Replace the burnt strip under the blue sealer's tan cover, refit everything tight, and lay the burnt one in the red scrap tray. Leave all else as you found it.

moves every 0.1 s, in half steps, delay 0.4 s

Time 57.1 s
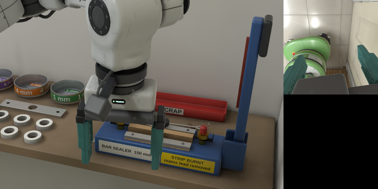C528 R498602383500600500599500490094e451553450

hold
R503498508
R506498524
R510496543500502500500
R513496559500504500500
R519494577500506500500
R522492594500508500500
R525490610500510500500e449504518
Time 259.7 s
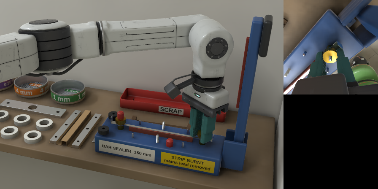C528 R541639455500600500561500421023e459581447

R501502506500620500500e502492500
R502502506500620500500
R504502506502612500510
R502502502502570500507
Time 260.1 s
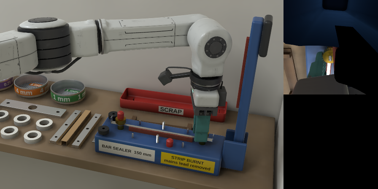C528 R541639456500600500488500401024e458580447

R502498500500516500500
R498498498500454500500e500494502
R496498496500406500500
R496496494500386500500
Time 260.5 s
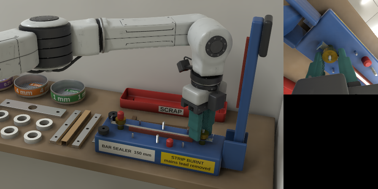C528 R541640458500600500417500444032e459579447

R497498492500382500500e496506500
R499500492500380500500e498502500
R499500492500380500500e498502500
R501500492500382500500e500502500
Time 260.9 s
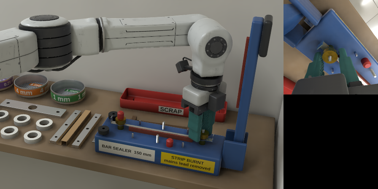C528 R541639458500600500432500426030e459579447

R503496492500390500489e502500498
R502498496500432500500
R500498498500486500500
R498502502498546500500
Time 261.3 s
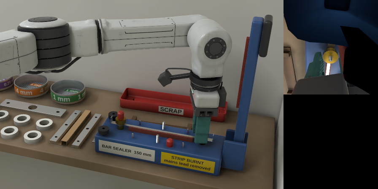C528 R540640456500600500513500401030e458580447

R496500504498592500500
R499500506500614500500
R499500508500620500500e500494500
R501500508500620500500e500490500
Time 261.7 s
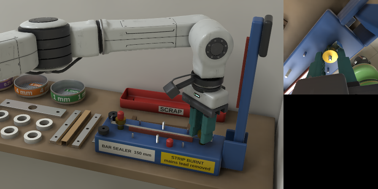C528 R541639455500600501558501419025e459580447

R503500508500618500500e502494498
R502500506502618500500e504494500
R504500506502610500510
R502500504500568500506
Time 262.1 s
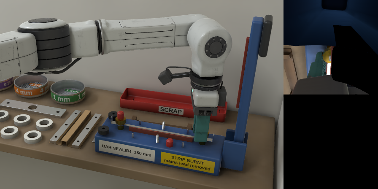C528 R540639456500600500486500401024e458580447

R500500500500516500500
R496500498500454500500
R496500496500406500500e494502502
R496498494500386500500
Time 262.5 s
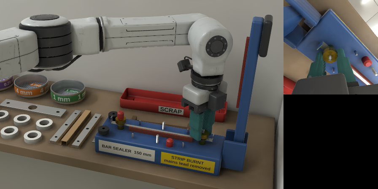C528 R541639458500600500417500444024e459579447

R497498492500382500500
R499500492500382500500e498504500
R499500492500382500500e500496502
R501498492500380500500
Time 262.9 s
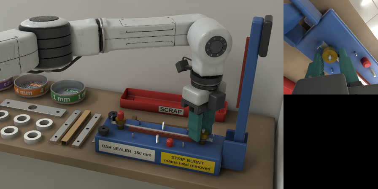C528 R541639458500600500432500426030e459579447

R503500492500388500489
R503498494500432500500
R500500498500486500500
R498500504500546500500
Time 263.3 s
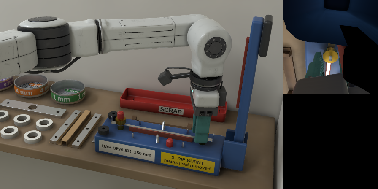C528 R540639456500600500512500401030e458580447

R498500504500594500500e498492502
R499500506500614500500
R499500508500618500500
R501500508500620500500
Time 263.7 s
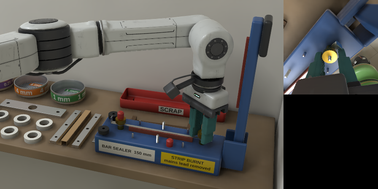C528 R541639455500600501558500419024e459581447

R503500508500620500500e502494498
R504500506500618500500e506490498
R504500506500610500500
R502500504500570500500
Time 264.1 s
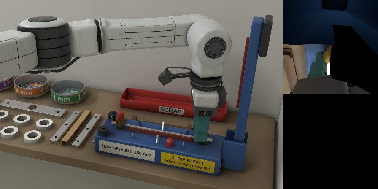C528 R540639456500600500487500401023e458580447

R500500502500528500500
hold
hold
R498500500500496500510
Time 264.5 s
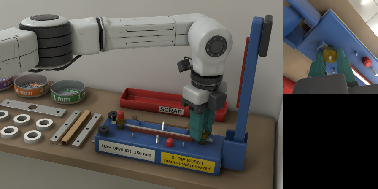C528 R541639458500600500417500444023e459579447

R498500500500486500507
R496500498500448500500
R496500496500408500500e494502502
R497498492500386500500
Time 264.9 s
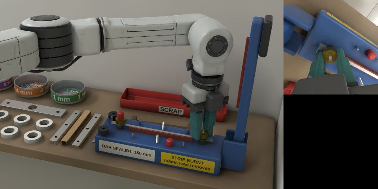C528 R542639458500600500411500455023e460579447

R497498492500382500500e498500502
R497500492500382500500e498500502
R499498492500382500500e500502500
R503498492500382500500e504502498
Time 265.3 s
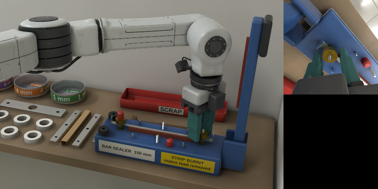C528 R541639458500600500432500426030e459580447

R503500492500390500489
R501500494500430500500
R500498498498484500500
R498500502500546500500
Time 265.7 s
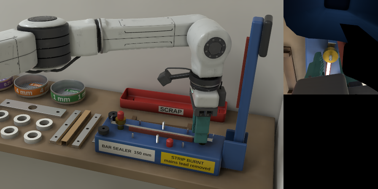C528 R540639456500600500512500401030e458580447

R499500506500594500500
R499500508500616500500e498490502
R499500508500618500500
R501500508500618500500
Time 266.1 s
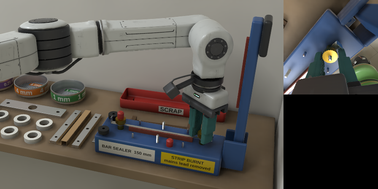C528 R541639455500600500558500419024e459581447

R503500508500618500500
R504500506500618500500e506496496
R504500506500610500510
R502500504500570500506
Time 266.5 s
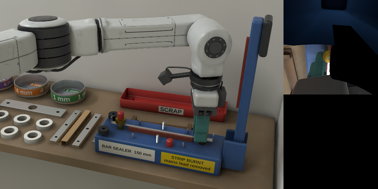C528 R540639456500600500486500401024e458580447

R500500502500516500500
R498500498502454500500e494498502
R496500494500406500500
R495498492500384500500e494498504
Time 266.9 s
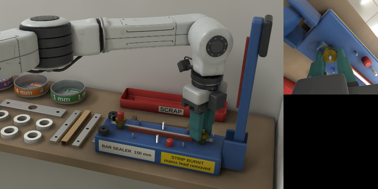C528 R541639458500600500417500444024e460579446

R495498492500382500500
R499498492500382500500
R501498492500382500500
R503500492500382500500e502502498
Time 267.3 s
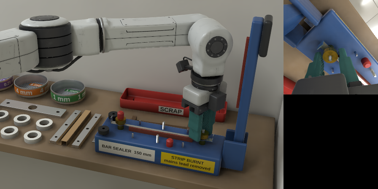C528 R541639458500600500432500426030e459579447

R501500492500390500489e502502498
R502498496500432500500
R500500498500484500500
R498500504500546500500
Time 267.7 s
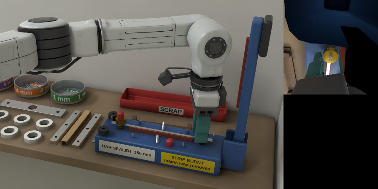C528 R541639456500600500512500401030e459580447

R497500506500592500500e496492504
R499498506500614500500
R499498508500618500500
R501498508500620500500
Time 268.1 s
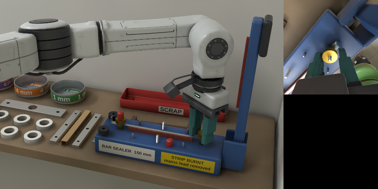C528 R541639455500600500558500419030e459581447

R503498508500620500500e504492498
R504498506500618500500e506486498
R504498506502610500500
R502498504502570500500
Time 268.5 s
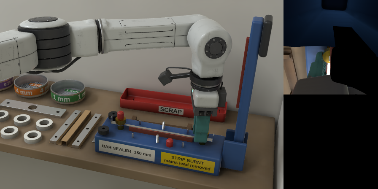C528 R541639456500600500487500401024e458580447

R500498502500528500500
hold
hold
R500498500500496500510
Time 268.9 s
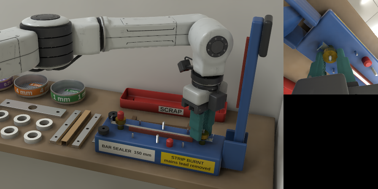C528 R541639458500600500417500445023e460579447

R498498500500486500507
R496498498500448500500
R496498496500408500500
R496498494500386500500e492502503
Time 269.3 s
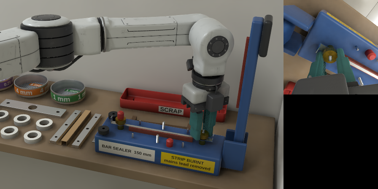C528 R542639458500600500410500455023e460579446

R497500492500382500500
R499500492500382500500
R499500492500380500500e498500502
R501498492500380500500
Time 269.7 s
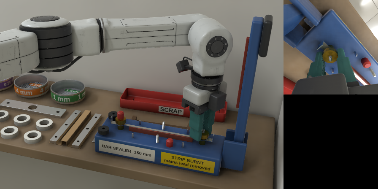C528 R541639458500600500432500426029e459580447

R503498492500390500489
R503498494500432500500
R500500498500486500500
R498500502500546500500
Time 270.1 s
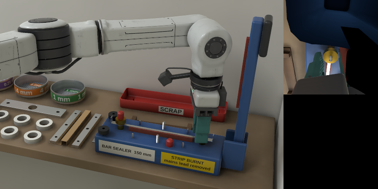C528 R541639456500600500513500401030e458580447

R497500506500592500500e496494502
R497500506500614500500
R499500508500620500500
R501500508500620500500e502494500
